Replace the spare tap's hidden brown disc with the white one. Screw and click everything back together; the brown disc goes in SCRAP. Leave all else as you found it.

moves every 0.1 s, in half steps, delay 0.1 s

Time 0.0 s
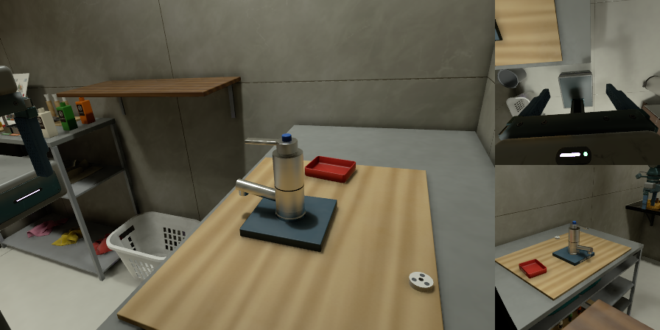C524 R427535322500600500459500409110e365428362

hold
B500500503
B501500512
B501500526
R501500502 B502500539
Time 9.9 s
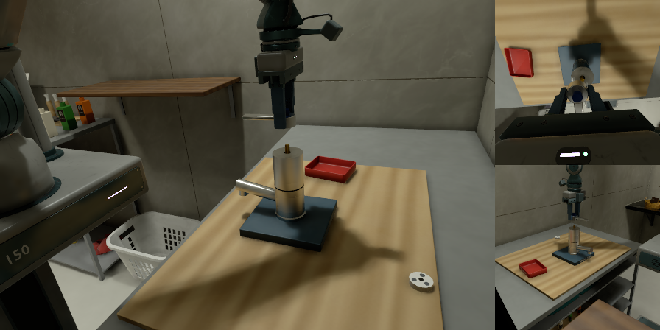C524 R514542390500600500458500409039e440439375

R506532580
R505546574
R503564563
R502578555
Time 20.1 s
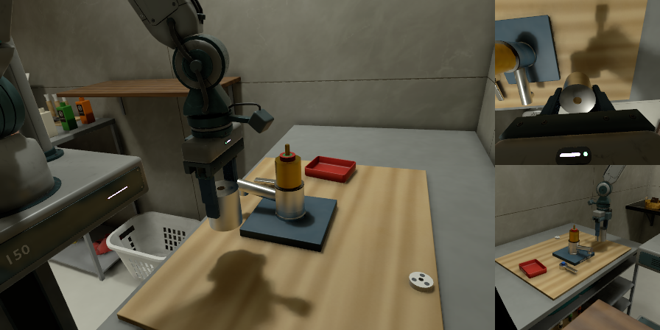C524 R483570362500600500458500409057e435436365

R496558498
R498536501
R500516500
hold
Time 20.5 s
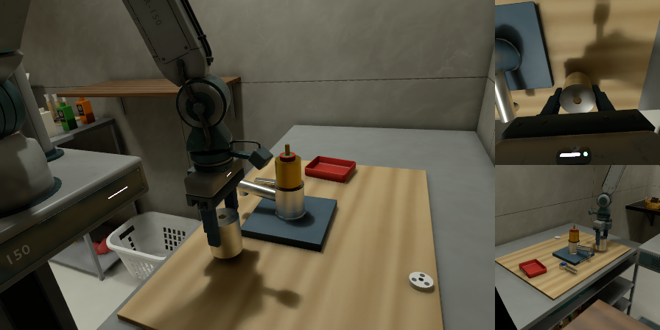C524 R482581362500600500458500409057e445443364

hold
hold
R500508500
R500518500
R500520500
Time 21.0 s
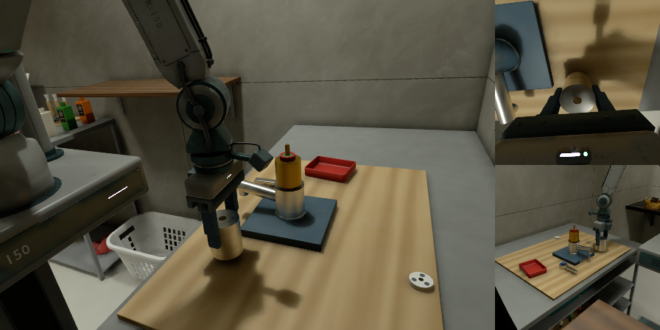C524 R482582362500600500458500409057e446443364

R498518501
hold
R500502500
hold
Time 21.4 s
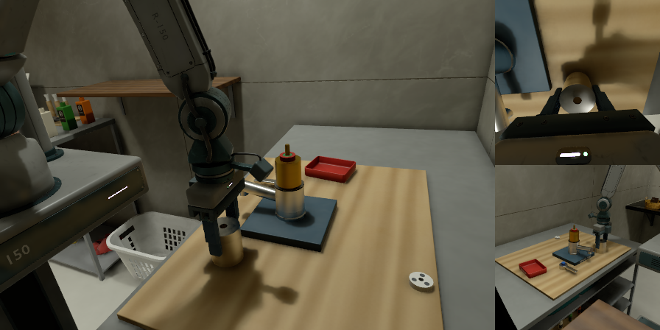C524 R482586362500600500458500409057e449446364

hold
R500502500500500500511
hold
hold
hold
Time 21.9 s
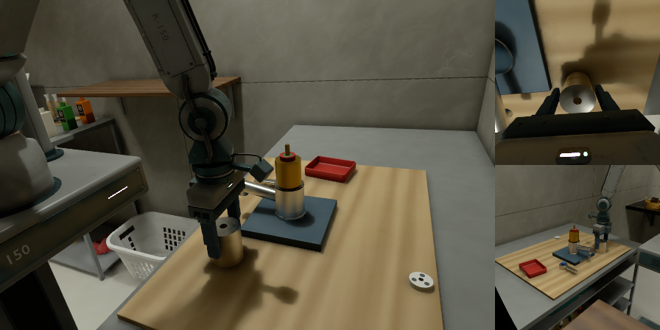C524 R482586362500600500458500409068e449446364

R499492498
R500478500
R501460502
R505442504
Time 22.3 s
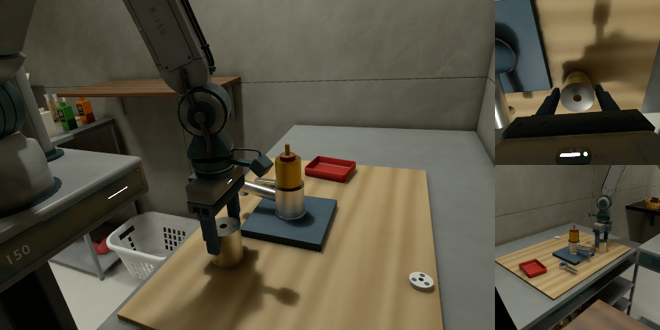C524 R482584362500600500458500409068e448445364

R512430509
R525422518
R537420527
R546422533
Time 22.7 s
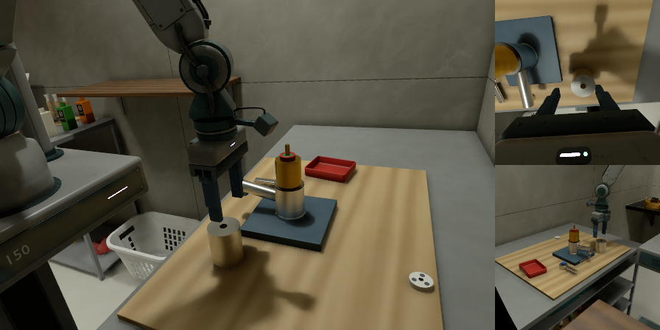C524 R485569364500600500458500409068e437437366

R551426539500500500477
R554432540
R559446544
R564464548
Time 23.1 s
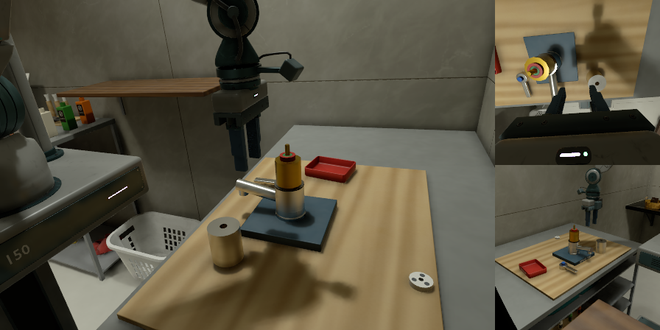C524 R496553372500600500458500409045e432434370

R564480548
R559492544
R547500535500500500500
R532502523
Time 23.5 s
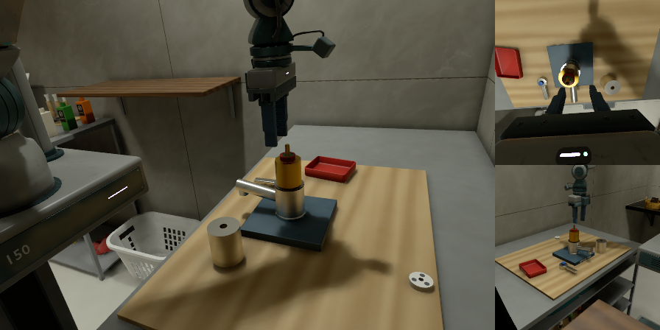C524 R511548383500600500458500409045e439438374

R519502512
R508500505
hold
hold
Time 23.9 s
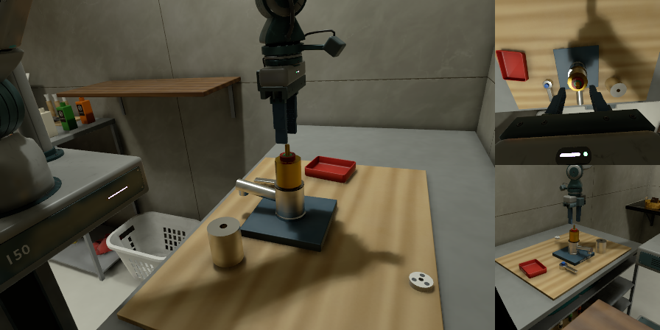C524 R514548386500600500458500409045e442440375

hold
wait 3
R499514498
R499528498
R500538500
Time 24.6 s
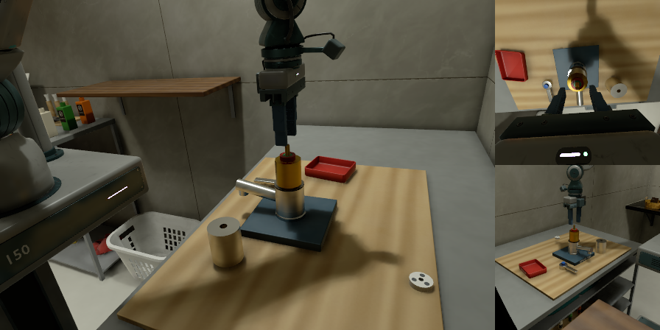C524 R514550385500600500458500409045e443440375

R500538500
R500532500
R497522499
R498510501
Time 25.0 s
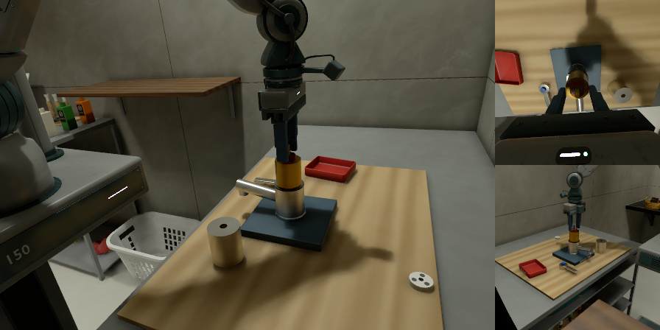C524 R514557385500600500458500409045e446443375

R500502500
hold
R500500500500500500477
hold
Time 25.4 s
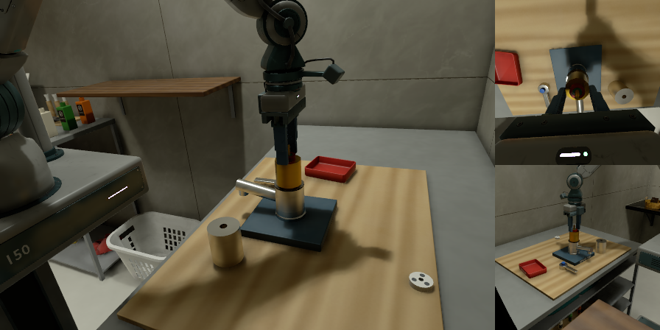C524 R514558385500600500458500409045e447444375

hold
hold
hold
R499500498500500500493
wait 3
R500484500
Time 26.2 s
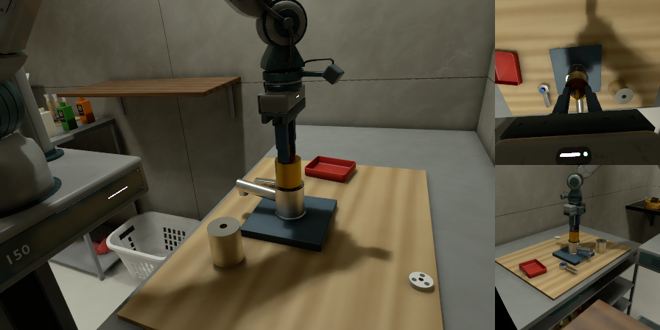C524 R514558385500600500458500409029e447444375

R500466500
R500450500
R500446500
R499448494
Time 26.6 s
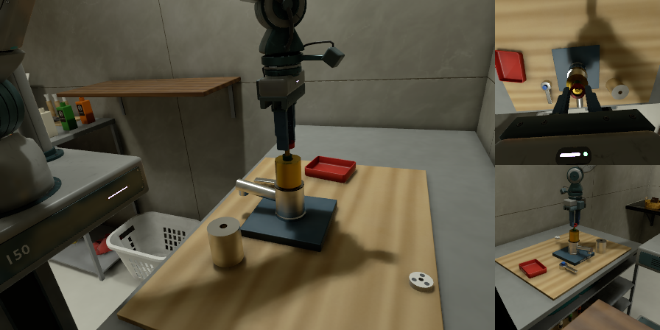C524 R514550385500600500458500409029e444441375

R494458485
R484474465
R473492444
R468516431
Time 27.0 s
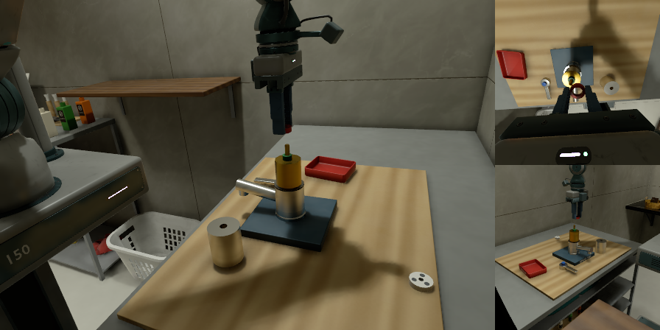C524 R512543382500600500458500409029e438437373

R466538427
R470562434
R474578445
R479590452
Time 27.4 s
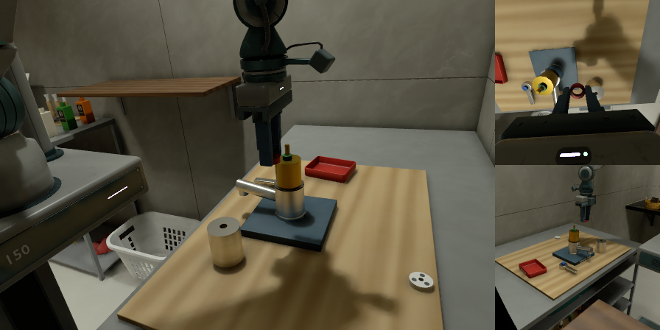C524 R505553365500600500458500409029e437437368

R482596457
R485598467
R488598477
R492590486
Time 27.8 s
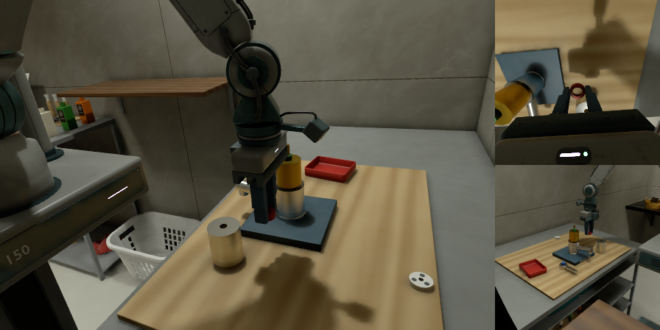C524 R501574357500600500458500409029e447444363

R496580493
R499558498
R500536500
R500516500
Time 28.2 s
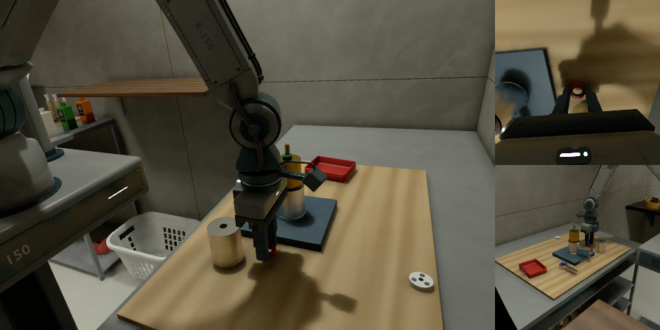C524 R500589356500600500458500409029e457453361

hold
R500500500
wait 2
R500506500
R500512500
R500514500
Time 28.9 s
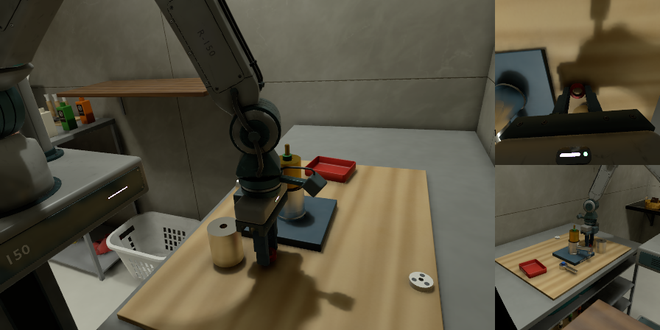C524 R500591356500600500458500409029e459455360

R500512500
hold
hold
hold
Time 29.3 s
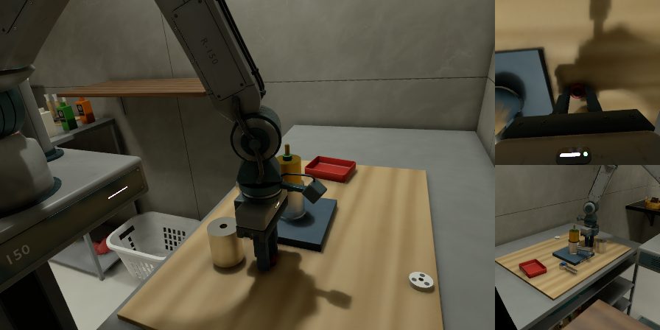C524 R500593356500600500458500409029e460457360

R500502500500500500512
hold
hold
hold
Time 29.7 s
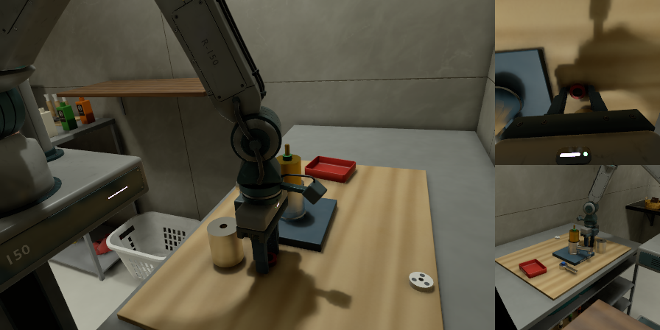C524 R500594356500600500458500409041e460457360

R499490498
R499474498
R500452500
R501428502
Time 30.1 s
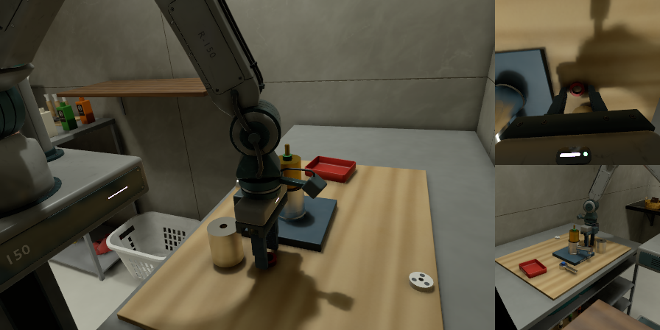C524 R500591356500600500458500409041e459455360

R501414506500512500500
R505406513500530500500
R512406523500558500526
R516410535501588502500
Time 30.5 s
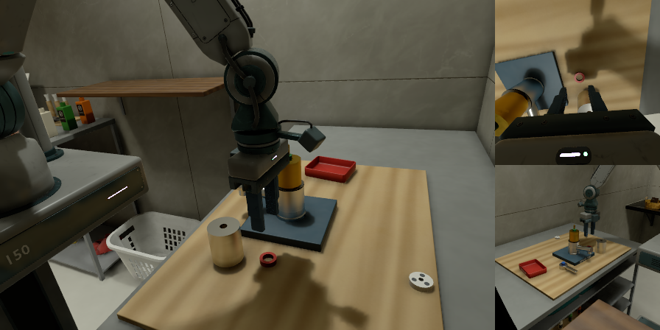C524 R501571358500600500444500417041e448445364

R520416542501606502500
R522422545498612501500
R525434553498612501500
R528452562500612500500
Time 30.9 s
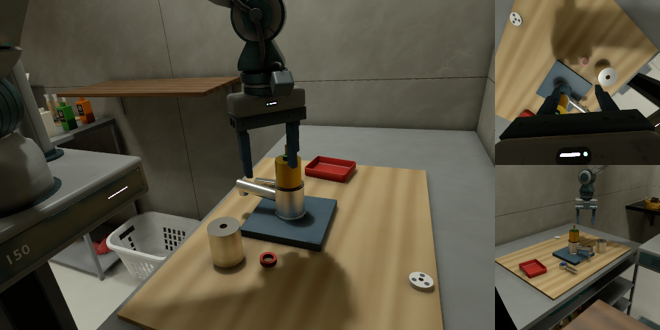C524 R505553367500600500402500481067e439438375

R531472568500606500500
R532490565500596500500
R526500555500576500500
R518502538500552500500
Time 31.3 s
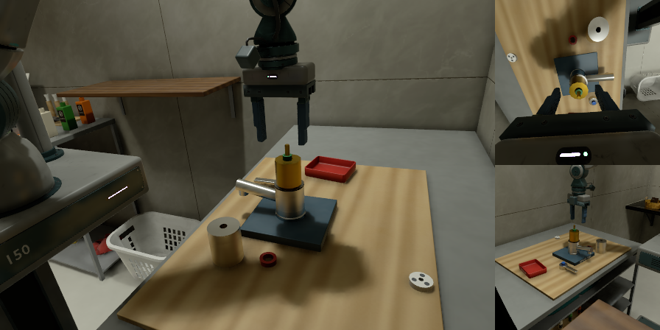C524 R512548381500600500415500553067e439439387

R511502522500530500500
R505502509500512500500
R501500502
hold
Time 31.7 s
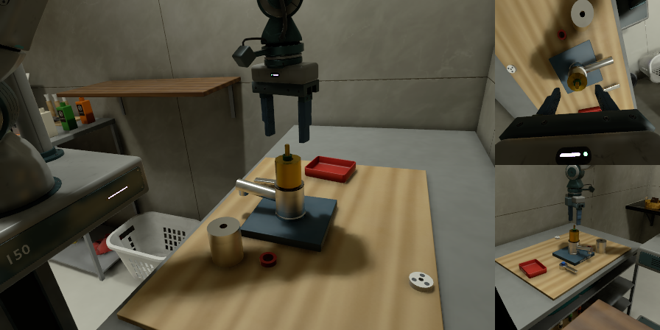C524 R514548385500600500427500569067e441442392

hold
hold
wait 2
R500512500
R500524500
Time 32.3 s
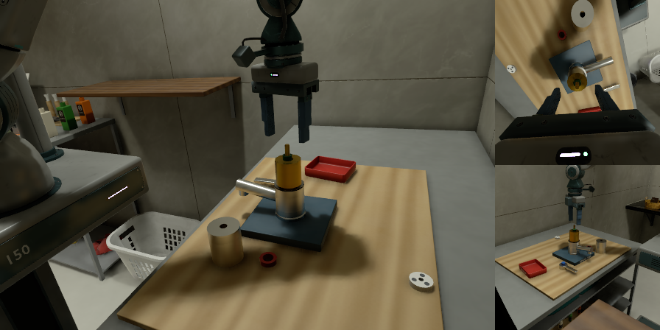C524 R514548385500600500427500569067e441441391

R500538500
R499546498
R499550498e524518497
R498552501
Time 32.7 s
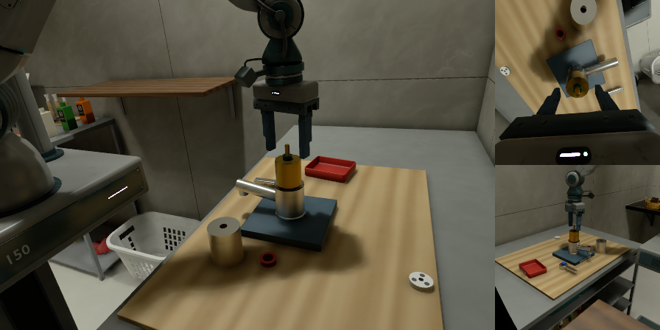C524 R514555385500600500427500569067e444444392

R500544500
R500534500
R500524500
R500518500
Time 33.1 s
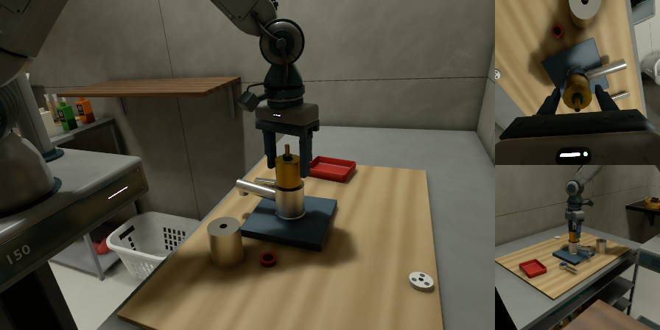C524 R514565385500600500427500568067e449448392

R500508500
hold
hold
R499500498500500500460
R500500500500500500460
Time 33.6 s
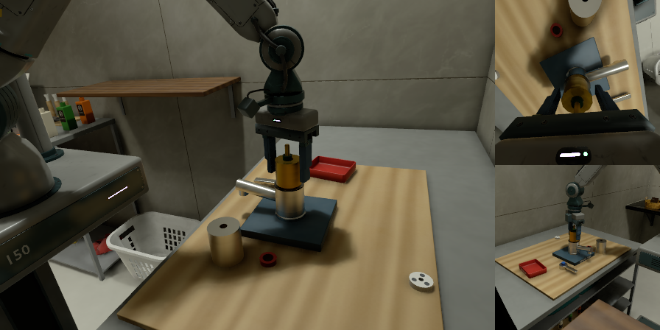C524 R514567385500600500427500568067e450449392

R500500500500500500460
R498500501500500500490
R498500501500500500490
R498500501500500500490
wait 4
R498498501500456500500
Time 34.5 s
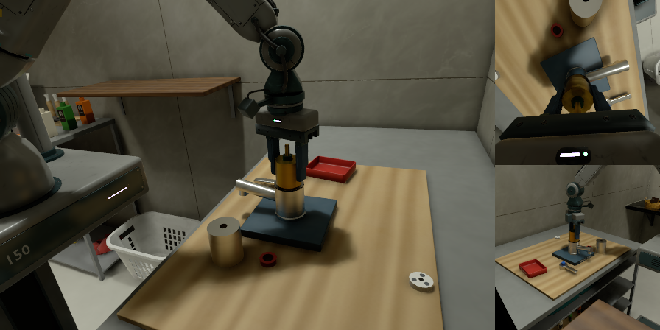C524 R514567385500600500427500568050e450449392

R498498501500412500500
R498496501502392499500
R498496501502390499500
R498494501502390499500
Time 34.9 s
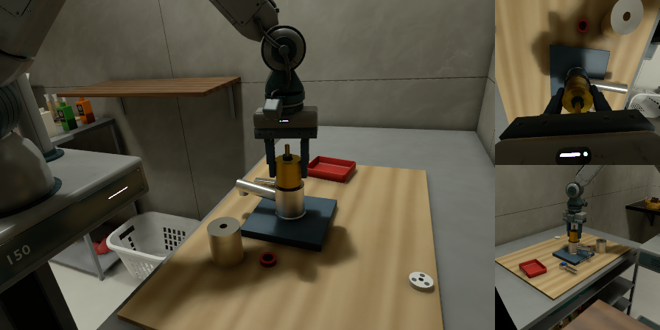C524 R514567385500600500401500514050e450448387

R498494501502390499500
R498494501502390499500
R497494502502392499500
R497494502503392501500
